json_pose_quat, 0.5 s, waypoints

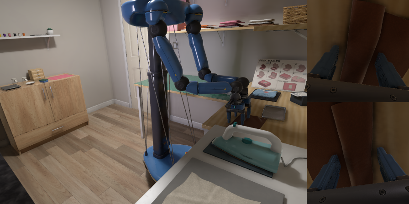R 533 -37 826, 10 0 -99, -99 -1 -10, 70. L 536 82 824, 10 0 -99, 99 1 10, 70. Base. Camera 831 -1129 1380, -63 69 -36, 76 65 -6
{"right": {"position": [0.533, -0.037, 0.826], "rotation": [0.037, -0.710, 0.703, -0.036], "gripper": 0.070}, "left": {"position": [0.536, 0.082, 0.824], "rotation": [0.034, 0.704, 0.708, 0.037], "gripper": 0.070}, "base": [0.000, 0.000, 0.000]}

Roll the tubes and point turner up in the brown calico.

{"right": {"position": [0.532, -0.036, 0.819]}, "left": {"position": [0.537, 0.082, 0.818]}}
